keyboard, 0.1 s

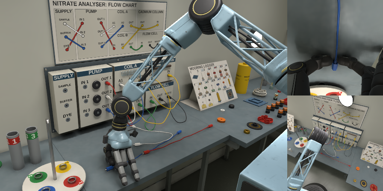R -103 649 813, -11 98 -14, 61 -5 -79, 11, tips 0 -18 157, 30 122 159, 0 16 160, -30 125 157. Base. Camera 652, 1 37 93, 100 -3 0

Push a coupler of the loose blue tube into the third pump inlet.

> x7 thumb 0 1 0 middle 0 -2 0
